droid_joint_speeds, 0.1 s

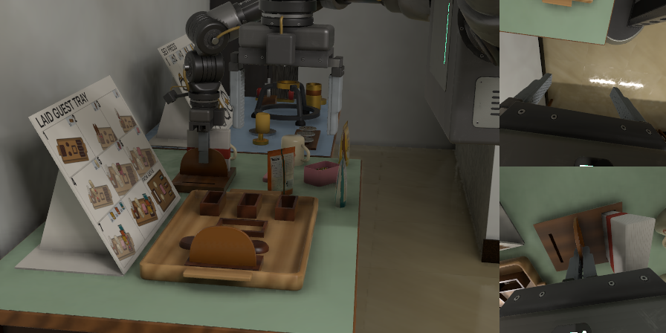R joints 93 42 -123 68 -61 13 -58, 584 -457 62, 0 0 -100, -4 -100 0, 4. L joints 142 50 -122 140 -72 28 -103, 360 321 324, 0 0 -100, -99 15 0, 110. Torso joints 744. Base. Camera 306 1332 546, 9 -96 -27, -99 -10 2

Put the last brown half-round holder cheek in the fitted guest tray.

[0.26, 0.08, 0.08, 0.30, -0.25, -0.03, 0.13, 1.00, 0.00, 0.00, 0.00, 0.00, 0.00, 0.00, 0.00, 0.00, 0.000, 0.000, 0.000, 0.00]
